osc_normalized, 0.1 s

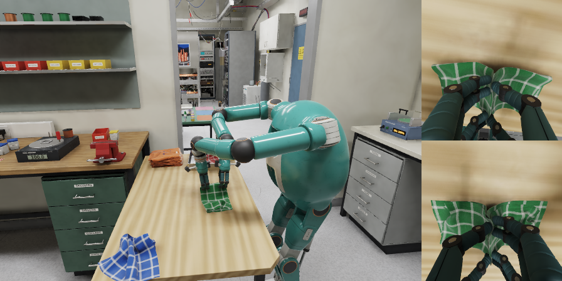R 389 -5 63, 11 3 -99, -6 100 3, 0, tips 0 -7 142, 12 8 144, -12 6 144. L 476 -6 61, -11 1 -99, 5 -100 -2, 0, tips 0 8 143, 12 -8 144, -12 -8 144. Base. Camera 584 1059 668, -13 -94 -32, -99 14 -2

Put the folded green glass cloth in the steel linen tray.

[-0.002, 0.001, 0.046, 0.000, 0.000, 0.000, 1.00, 0.000, 0.000, 0.000, 0.000, 0.000, 0.000, 0.000, 0.000, 0.000, -0.003, 0.000, 0.045, 0.000, 0.000, 0.000, 1.00, 0.000, 0.000, 0.000, 0.000, 0.000, 0.000, 0.000, 0.000, 0.000, 0.000, 0.000, 0.000]
